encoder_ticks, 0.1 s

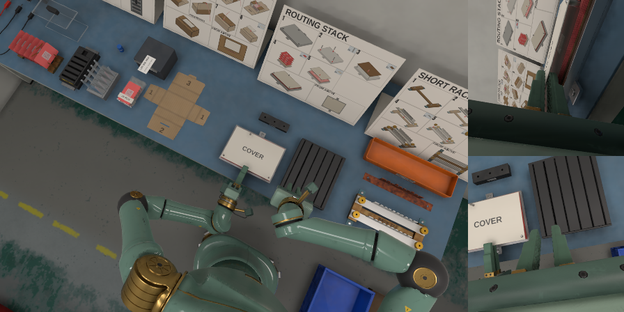R joints 112 6 -111 113 89 -91 -41, 457 26 171, 54 3 -84, 4 -100 0, 17. L joints 30 44 -83 111 -36 -91 -135, 458 195 40, 100 4 -5, -5 0 -100, 5. Torso joints 313. Base. Camera 290 151 1101, 18 9 -98, 48 -87 0
3325,2111,782,3331,3066,1017,1578,17,2394,2552,1104,3311,1642,1013,515,5,313,0,0,2048

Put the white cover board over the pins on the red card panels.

3325,2111,782,3331,3065,1018,1579,17,2374,2560,1102,3334,1634,993,515,8,313,0,0,2048
